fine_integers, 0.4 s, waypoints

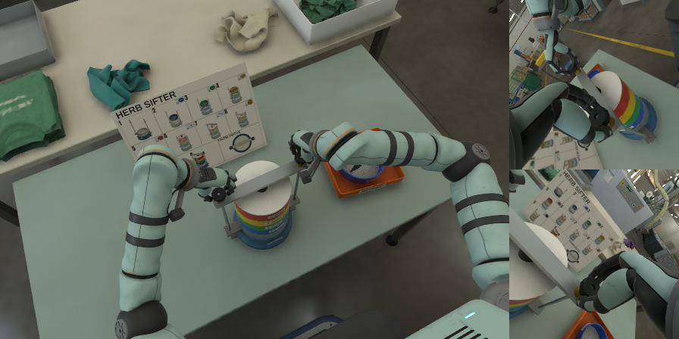R 537 -107 315, -1 -1 -100, 100 6 -1, 32, tips 13 17 104, 17 62 105, 3 61 105. L 538 107 314, 0 1 -100, 1 100 1, 32, tips 15 -17 104, 19 -61 105, 4 -62 105. Base. Camera 194 154 1062, 43 -18 -89, -43 -90 -3
53743,-10708,31477,-21477,-22919,118,3200,1338,1675,10449,1728,6207,10550,282,6064,10469,53776,10744,31381,-225,-31404,-154,3223,1460,-1665,10442,1852,-6147,10489,358,-6150,10453,0,0,0

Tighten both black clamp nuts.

53677,-10912,31522,-9476,-29897,53,3916,1227,1288,10446,1723,6557,10551,380,6413,10471,53575,10749,31434,13277,-28429,-128,3849,1347,-1406,10448,1750,-6432,10491,358,-6480,10555,5,2,1
